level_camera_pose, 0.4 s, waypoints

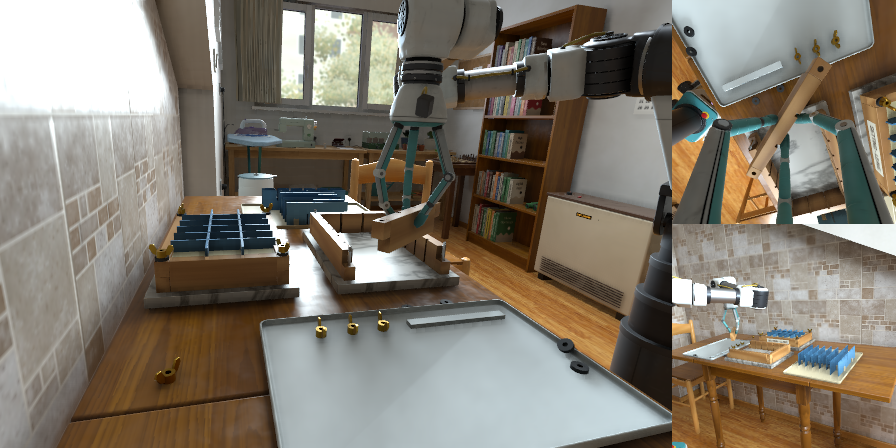R 123 146 604, 0 100 0, -81 0 59, 25, tips 0 -17 200, 17 11 200, -17 11 200. Base. Camera 288, 1 26 97, 100 -5 0
R531536401500600500419500559025t500500500i500500500m500500500 B500500500

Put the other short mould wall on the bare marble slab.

R531544415500600500473500596010t500514495i495490497m504491498
